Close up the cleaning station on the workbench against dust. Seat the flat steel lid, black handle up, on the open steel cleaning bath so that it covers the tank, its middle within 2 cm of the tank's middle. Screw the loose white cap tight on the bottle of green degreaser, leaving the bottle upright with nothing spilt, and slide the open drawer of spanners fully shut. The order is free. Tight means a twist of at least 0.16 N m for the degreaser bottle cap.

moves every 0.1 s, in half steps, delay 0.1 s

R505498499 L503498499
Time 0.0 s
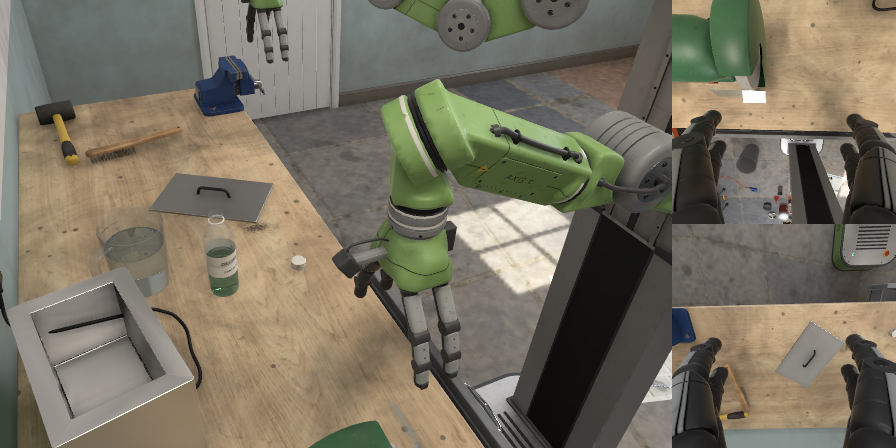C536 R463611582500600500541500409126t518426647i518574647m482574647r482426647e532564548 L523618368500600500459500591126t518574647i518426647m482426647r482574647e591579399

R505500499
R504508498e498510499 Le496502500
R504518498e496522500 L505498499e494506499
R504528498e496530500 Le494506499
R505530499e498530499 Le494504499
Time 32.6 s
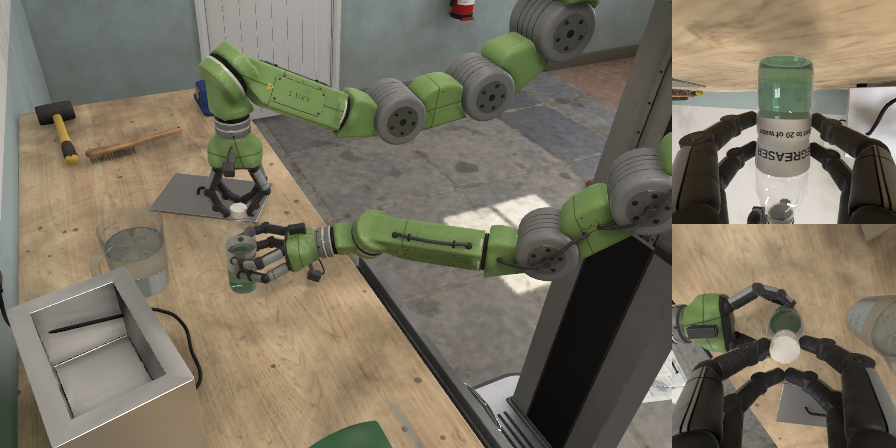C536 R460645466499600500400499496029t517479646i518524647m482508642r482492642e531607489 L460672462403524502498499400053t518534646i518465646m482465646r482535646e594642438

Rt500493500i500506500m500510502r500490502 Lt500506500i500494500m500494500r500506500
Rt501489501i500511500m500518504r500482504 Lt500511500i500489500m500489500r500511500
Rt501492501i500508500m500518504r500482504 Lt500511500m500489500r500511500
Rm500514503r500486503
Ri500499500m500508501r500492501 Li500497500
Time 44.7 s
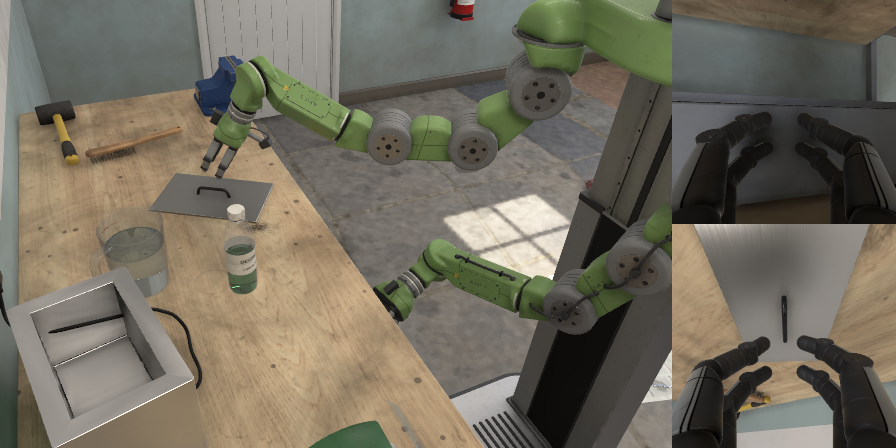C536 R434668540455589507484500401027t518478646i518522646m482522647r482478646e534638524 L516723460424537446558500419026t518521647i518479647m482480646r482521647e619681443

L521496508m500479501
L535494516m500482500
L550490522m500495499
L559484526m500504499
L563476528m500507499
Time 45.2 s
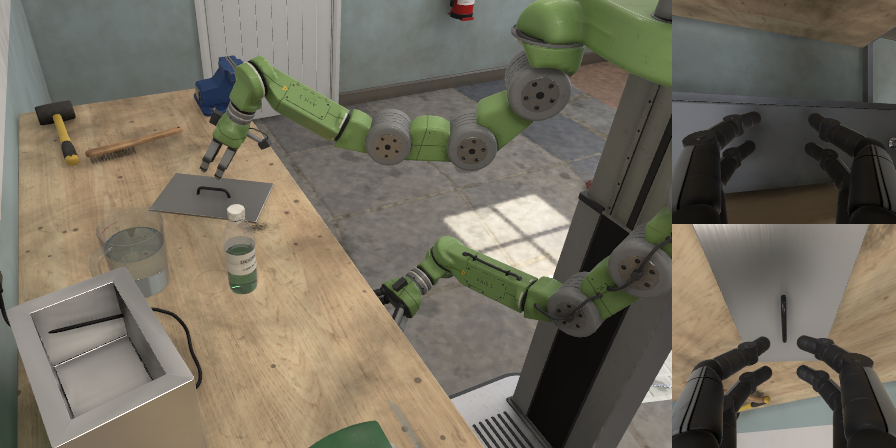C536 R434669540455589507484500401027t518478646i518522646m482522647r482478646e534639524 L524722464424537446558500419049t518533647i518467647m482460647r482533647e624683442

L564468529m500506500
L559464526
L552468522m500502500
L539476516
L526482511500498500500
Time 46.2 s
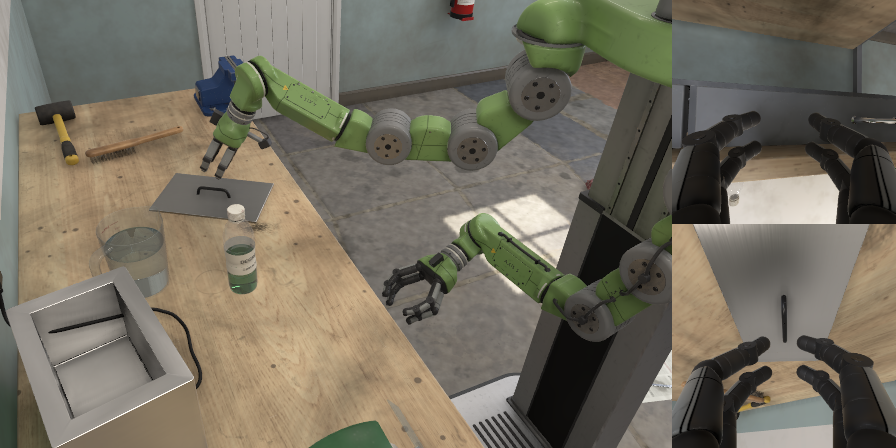C536 R434668540455589507484500401027t518478646i518522646m482522647r482478646e534638524 L541713471425537446559500419050t518533647i518467647m482467647r482533647e630684441

hold
L502498497
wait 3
R500504500t500503500i500497500m500497500r500503500
R496514500t500504499i500493498m500493498r500507498
R488530500t500501500i500498500m500498500r500501500
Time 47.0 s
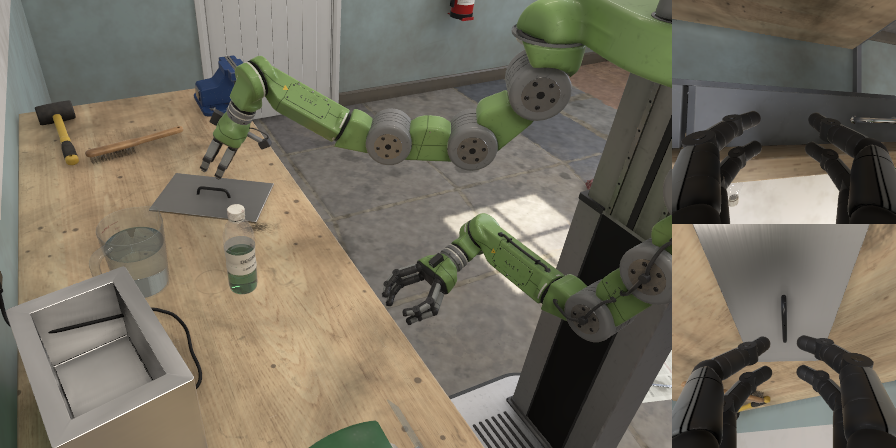C536 R434669540455589507484500401025t518480646i518520646m482521647r482479646e534639524 L541713471425537446559500419050t518533647i518467647m482467647r482533647e630684441

R481540500t500503499i500494498m500494498r500505498
R477546503t500509497i500488496m500488496r500512496
R477546503t500501500i500499500m500499500r500501500
R483538502t500497501i500505502m500505502r500496502
R488528500t500494502r500492503
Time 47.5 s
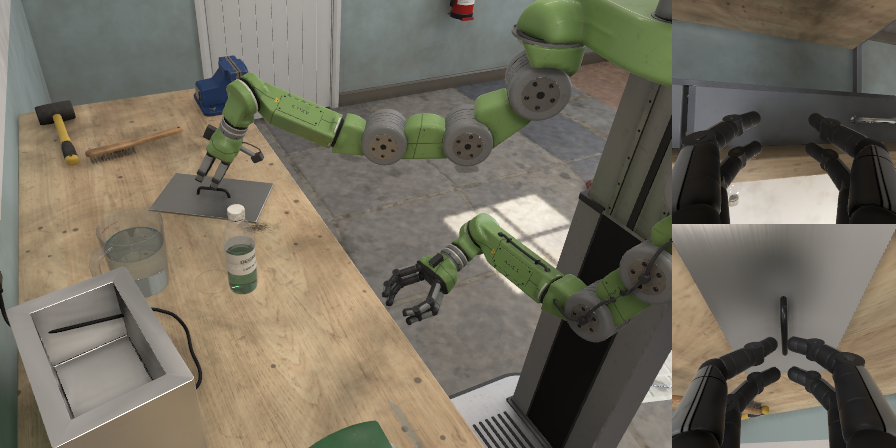C536 R428681541456589507484500401011t518485645i518512644m482512644r482487644e531639524 L540713471425537446559500419050t518533647i518467647m482467647r482533647e630684441

R496514500
R500506500t500499501
R500500500
hold
hold
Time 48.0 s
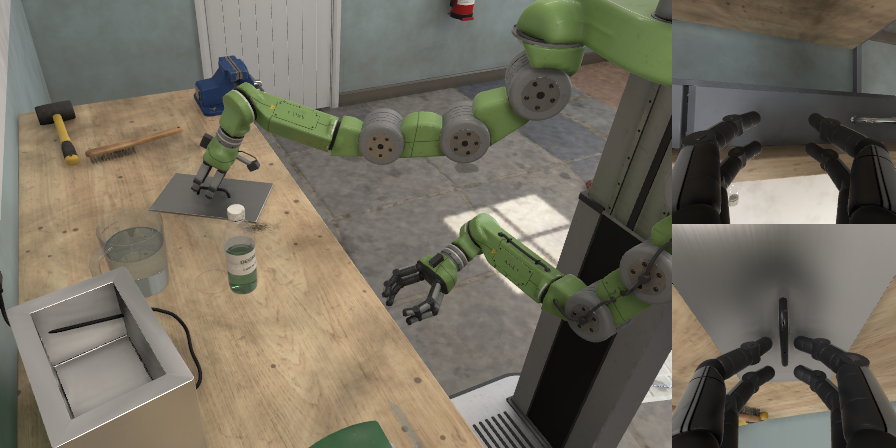C536 R427684541455589507484500401022t518481647i518518646m482518646r482481646e530638524 L541713471425537446559500419050t518533647i518467647m482467647r482533647e630684441

hold
Rt500505500i500496500m500495500r500504500
hold
Rt500506500i500495500r500504500
Rt500505500i500495500m500495500r500504500
Rt500505500i500495500m500495500r500504500
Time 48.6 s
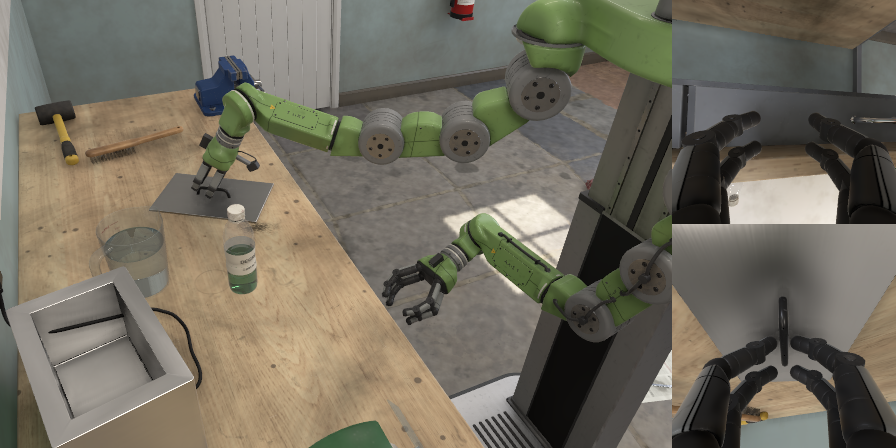C536 R427684541455589507484500401010t518487647i518514646m482513646r482485646e530639524 L541713471425537446559500419050t518533647i518467647m482467647r482533647e630684441

Rt500505500i500495500m500495500r500504500
Rt500505500i500495500m500495500r500504500
Rt500505500i500495500m500495500r500504500
Rt500504500i500495500m500495500r500505500
Rt500501500r500505500
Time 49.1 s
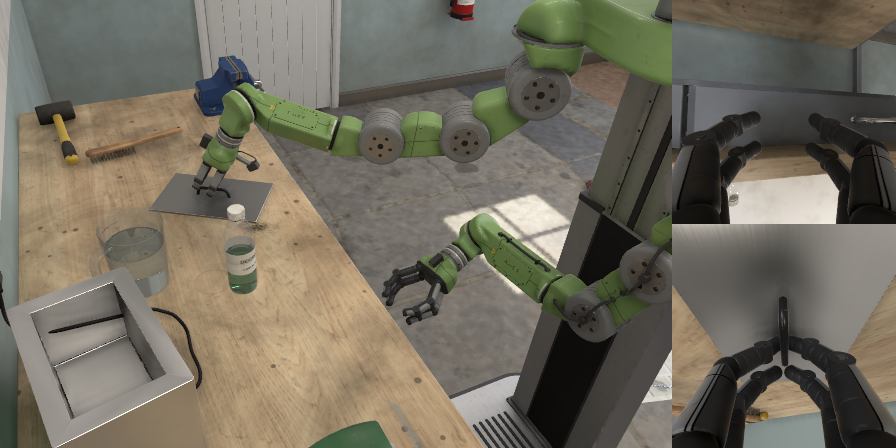C536 R427684541455589507484500401000t518494647i518508647m482506647r482491647e530639524 L541713471425537446559500419050t518533647i518467647m482467647r482533647e630684441

Ri500499499r500505500
Rt500507497i500492496m500492496r500507497
Rt500512494i500485492m500485492r500513493
Rt500516492i500479489m500480488r500518489
Rt500514493i500481490m500480489
Ri500481490
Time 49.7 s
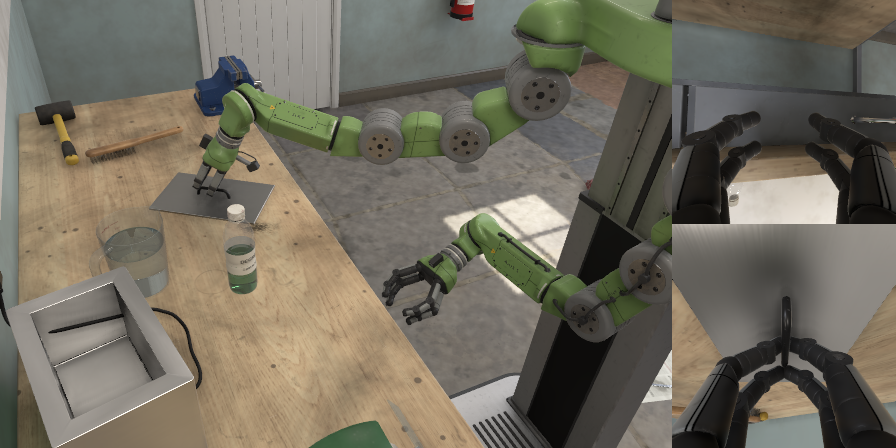C536 R426684541455589507484500401000t518497646i518505646m482505646r482494646e530639524 L540713471425537446559500419050t518533647i518467647m482467647r482533647e630684441

hold
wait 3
R503494499
hold
hold
R505494499
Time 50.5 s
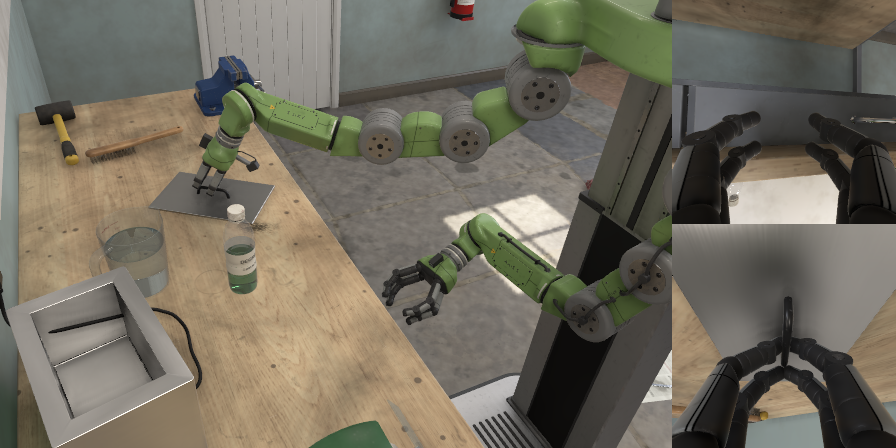C536 R426684541455589507484500401000t518497646i518505646m482505646r482494646e530639524 L540713471425537446559500419050t518533647i518467647m482467647r482533647e630684441

hold
hold
R503492499
R503484499
R505472499
R506464497500502500500
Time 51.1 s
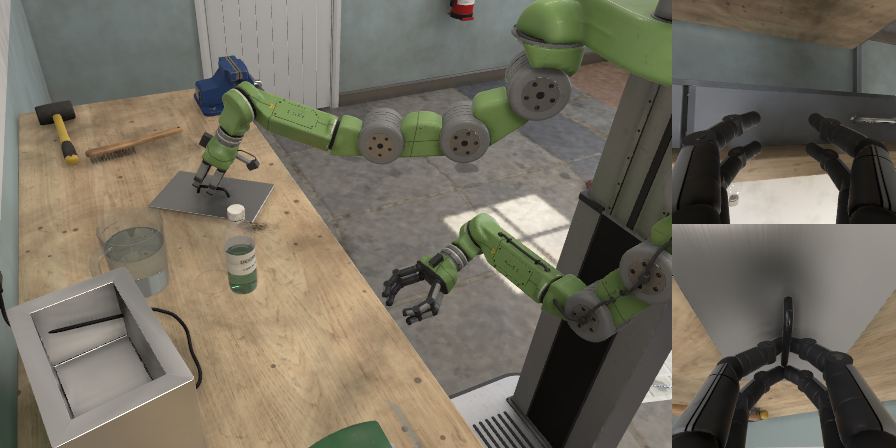C536 R426682541455589507484500401000t518497646i518505646m482505646r482494646e530638524 L540713471425537446559500419050t518533647i518467647m482467647r482533647e630684441

R511460493500510500500
R516462489500520500500
R522474483500532500500
R526484480500540500500
R527488479501546498500
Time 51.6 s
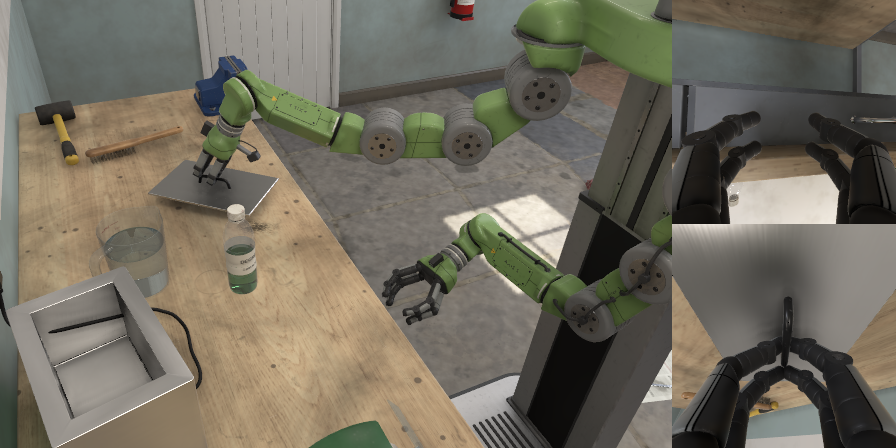C536 R430675539457589514468500405000t518497646i518505646m482505646r482494646e532638520 L541713471425537446559500419050t518533647i518467647m482467647r482533647e630684441

R529492478501548498500
R527492479500546500500
R525494482500540500500
R518494485500530500500
R512494491500518500500
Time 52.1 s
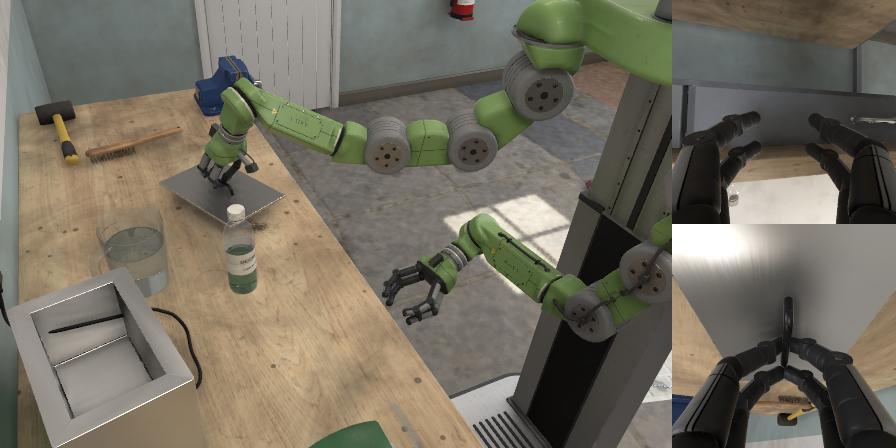C536 R436673535465589529435500424000t518497646i518505646m482505646r482494646e532639514 L540713471425537446559500419050t518533647i518467647m482467647r482533647e630684441

R508496495500508500500
R505496499
R505498499501502498500
hold
R503496499500500500500
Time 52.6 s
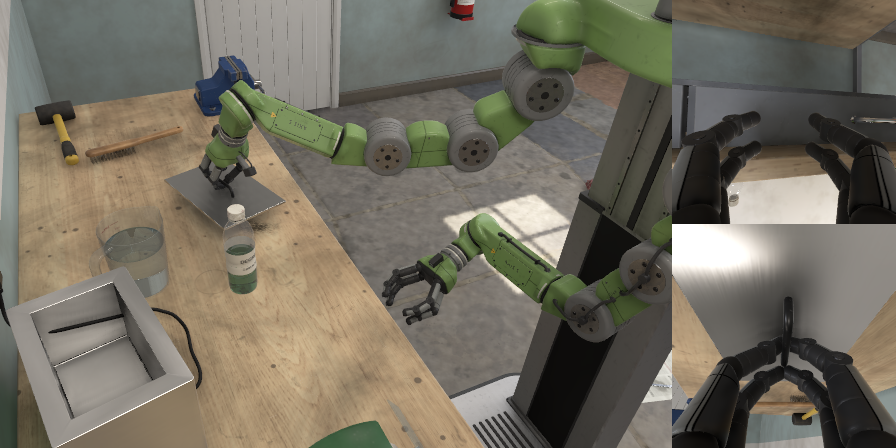C536 R437673534467589532430500428000t518497646i518505646m482505646r482494646e532638513 L540713471425537446559500419050t518533647i518467647m482467647r482533647e630684441

hold
hold
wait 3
R504498498
hold
hold
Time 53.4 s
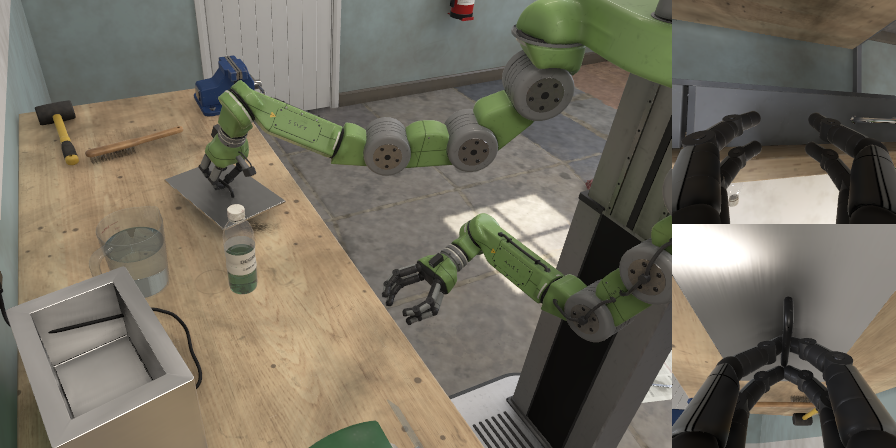C536 R436674534467589532431500428000t518497646i518505646m482505646r482494646e532639513 L540713471425537446559500419050t518533647i518467647m482467647r482533647e630684441

hold
R504500500500498500500
R503508502500496500500
R502518501500492500500
R502526501500490500500
R503530499500492500500
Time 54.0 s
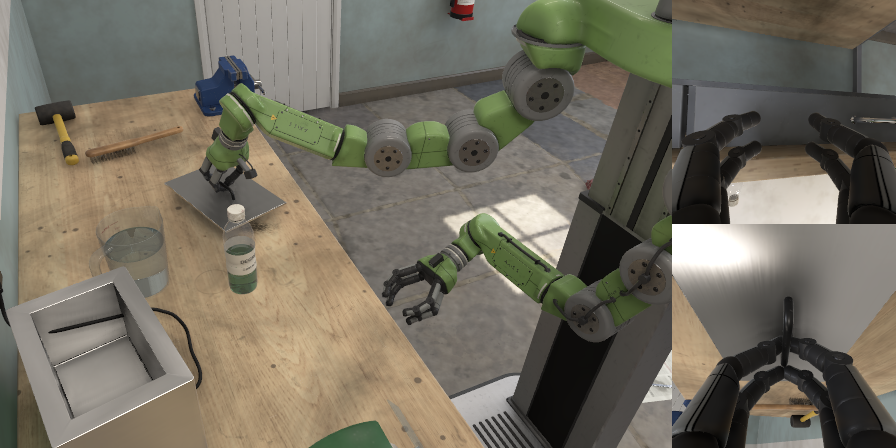C536 R436677534466589530433500425000t518497646i518505646m482505646r482494646e533641514 L540713471425537446559500419050t518533647i518467647m482467647r482533647e630684441

R503528499
R503522499499498502500
R503516499
R503508499
R504502498
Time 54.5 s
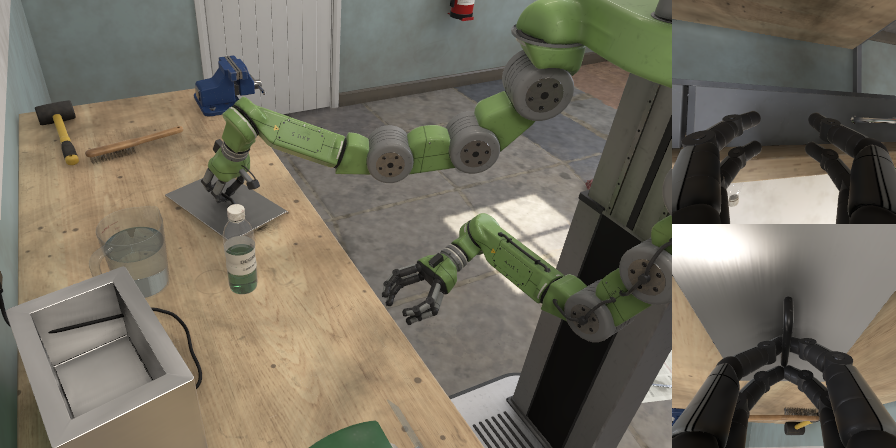C536 R436684535465589529436500423000t518497646i518505646m482505646r482494646e534644514 L540713471425537446559500419050t518533647i518467647m482467647r482533647e630684441

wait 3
R503496499t500506497i500490495m500490495r500509496
Rt499500500i500499500m500499500r500501500
Rt500499500i500501500m500501500r500499500
Rt500498500i500502500m500502500r500499500
Rt500498499m500502499r500498499
Rt500498499i500502499m500502499r500498499
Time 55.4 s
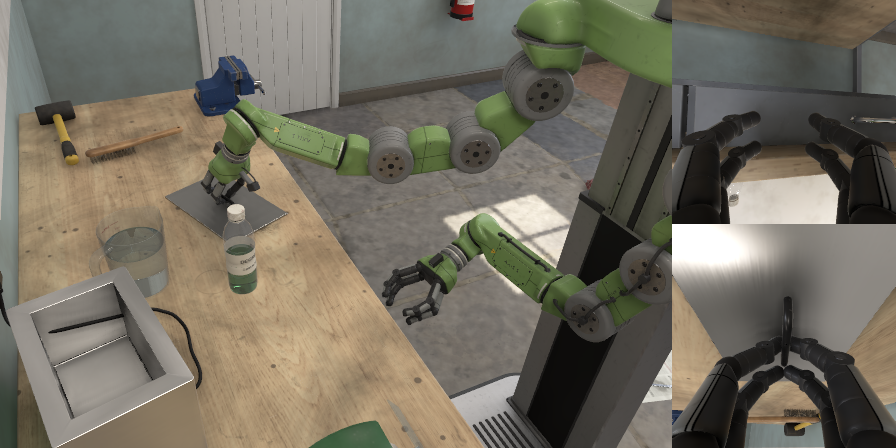C536 R436684535465589529436500423000t518495646i518508646m482507647r482492646e534644514 L540713471425537446559500419050t518533647i518467647m482467647r482533647e630684441

Rt500490500i500509500m500508500r500492500
Rt500486501i500516500m500513501r500486501
Ri500515500r500489501
Ri500507500
Ri500501500
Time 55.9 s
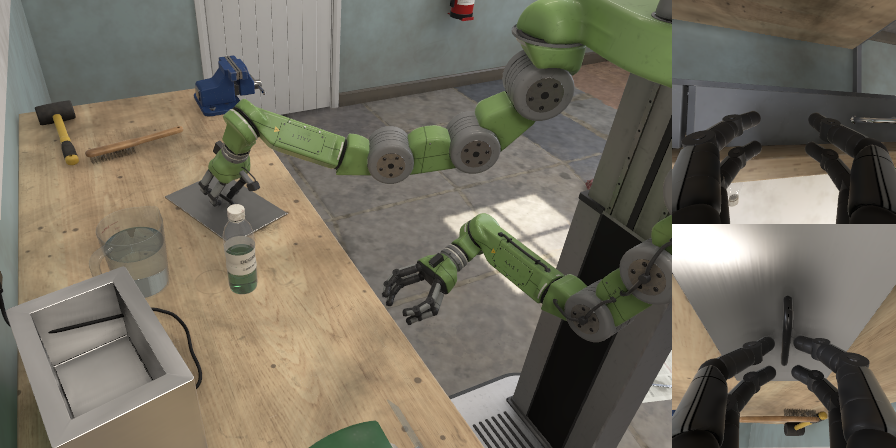C536 R436684535465589529436500423026t518481647i518522646m482519647r482480646e534644514 L541713471425537446559500419050t518533647i518467647m482467647r482533647e630684441

Rt500499500i500498500
Rm500501500
hold
R504492498
R508484495
R512470491
R517456487
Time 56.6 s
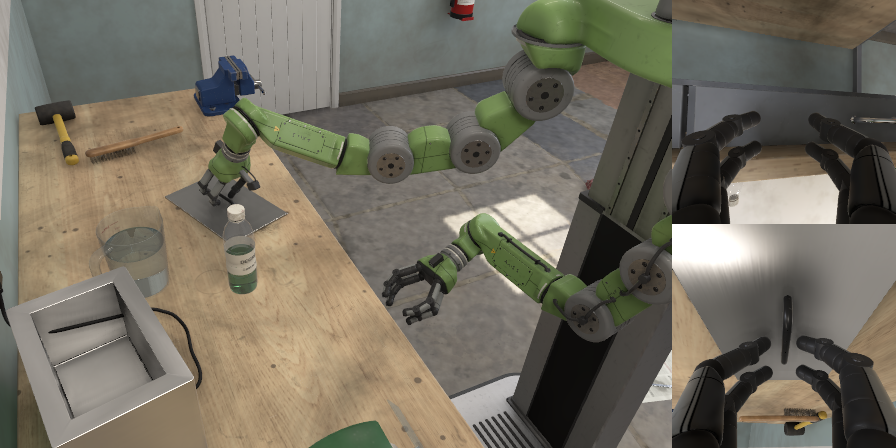C536 R437682534465589529436499423026t518479647i518521646m482521647r482479646e534644514 L540713471425537446559500419050t518533647i518467647m482467647r482533647e630684441

R524446484
R525436482
R524438484501500498500
R517450487
R512470491
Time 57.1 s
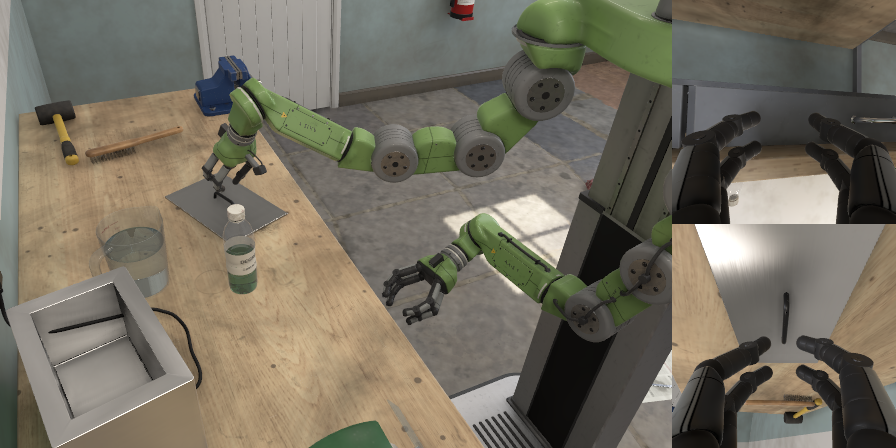C536 R442668530465589529436500423026t518479647i518521646m482521647r482479646e536641512 L541713471425537446559500419050t518533647i518467647m482467647r482533647e630684441

R508486495
hold
hold
R503498499
R502498504502498501500
R503498515509496501500
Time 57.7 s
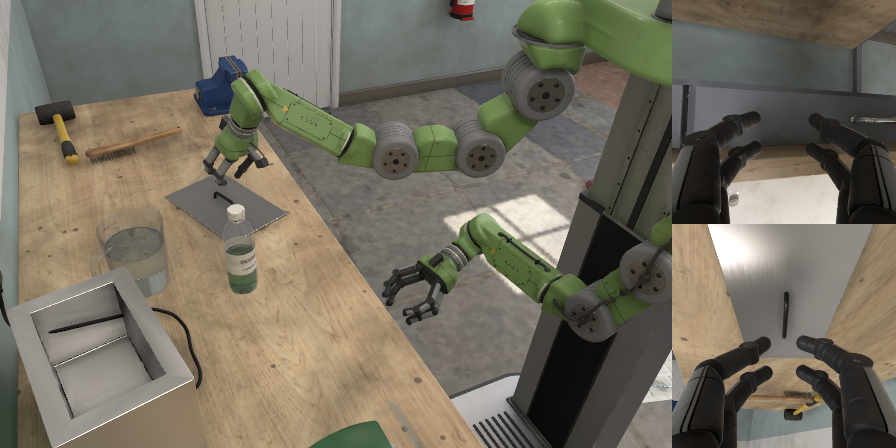C536 R442666530465589529436500423026t518479647i518521646m482521647r482479646e536640512 L540713471425537446559500419050t518533647i518467647m482467647r482533647e630684441

R502498532519494500500
R502496548529492498500
R502492564537488496500
R503486578547484495500
R506478592559482491500
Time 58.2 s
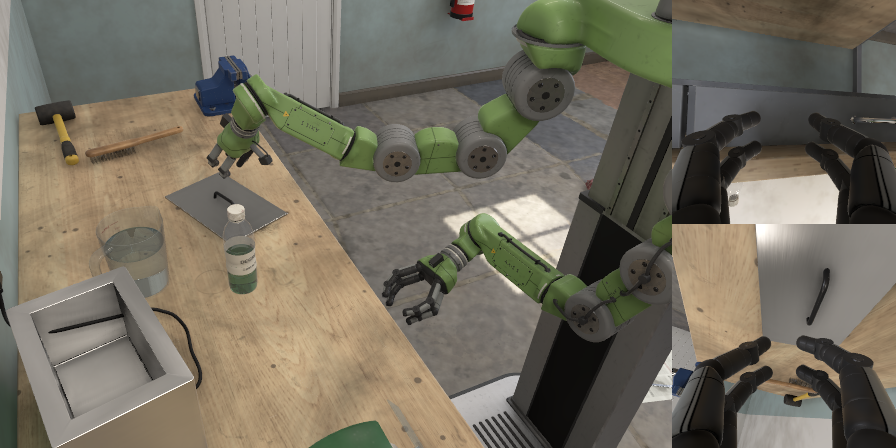C536 R442665544464580549444523420026t518479647i518521646m482521647r482479646e537643513 L540713471425537446559500419050t518533647i518467647m482467647r482533647e630684441

R513470600569480485500
R515456604579478477500
R521442603588476468500
R522426597599478458500e521538508 Le500500500
R526414582606480446500e525542508
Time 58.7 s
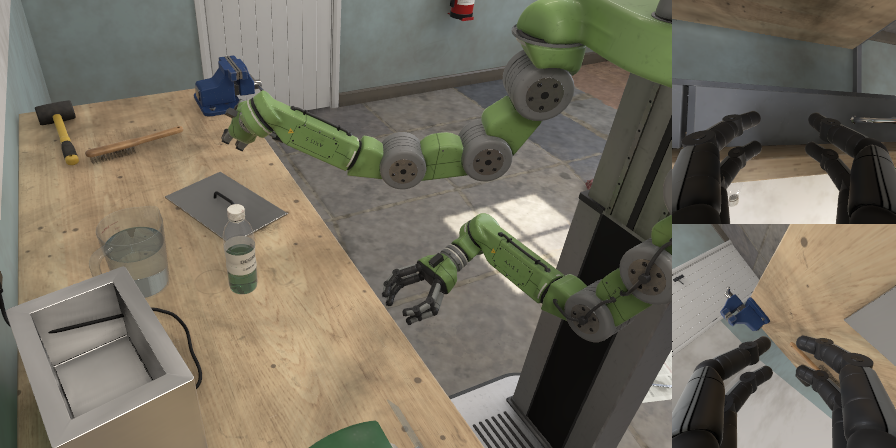C536 R446652571465540584472581449026t518479647i518521646m482521647r482479646e542650515 L541713471425537446559500419050t518533647i518467647m482467647r482533647e630684441

R526402562613484434500e529542510
R524396538621488425500e535542511
R518394508628496413500e536546510 Le499498502
R508400479635504405500e540544512
R499414458638514400500e545544515
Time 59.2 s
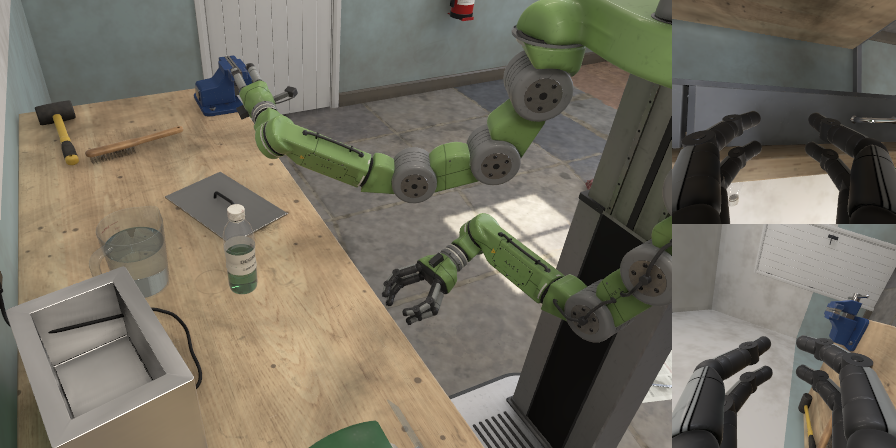C536 R450625579460471587540580545026t518479647i518521646m482521647r482479646e550660517 L541713471425537446559500419050t518533647i518467647m482467647r482533647e630684441

R493438445635520401500e544544516
R489462447623522410500e545542517 Le499504502
R486482461601516423500e542536520 Le499498502
R487498483573502439500e536528521
R489506498543486455500e531524523 Le499498502
